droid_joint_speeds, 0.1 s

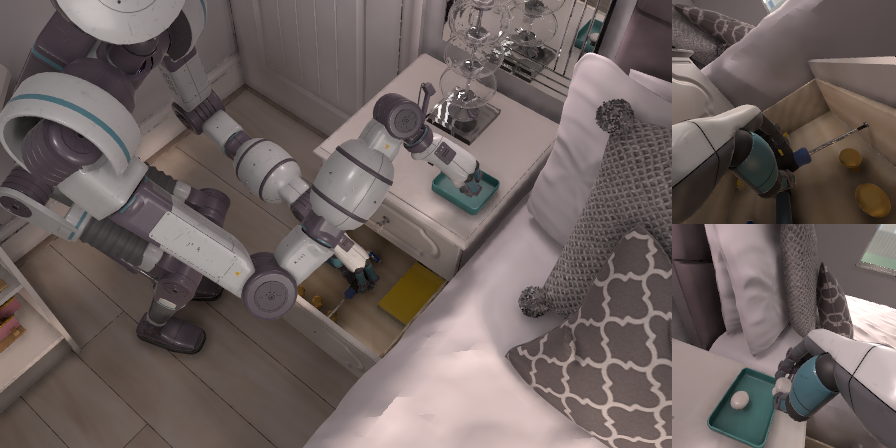R joints 80 6 -45 102 4 -101 78, 803 110 773, 15 28 -95, 89 -46 0, 21, tips 23 37 153, 35 77 155, 9 78 154. L joints 28 17 -29 103 1 -36 13, 589 23 374, 23 -11 -97, -88 39 -26, 25, tips 21 -34 153, 34 -77 155, 9 -80 154. Torso joints 269. Base. Camera 793 -896 2018, -15 55 -82, 97 23 -3

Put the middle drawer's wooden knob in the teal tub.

[0.03, -0.09, -0.07, -0.25, 0.02, 0.11, -0.02, 0.95, 0.000, 0.000, 0.000, 0.000, 0.000, 0.000, 0.000, 0.000, 0.000, 0.00, 0.00, 0.00, 0.00, 0.01, 0.00, 0.00, 0.92, 0.000, 0.000, 0.000, 0.000, 0.000, 0.000, 0.000, 0.000, 0.000, 0.000, 0.000, 0.000, 0.00]
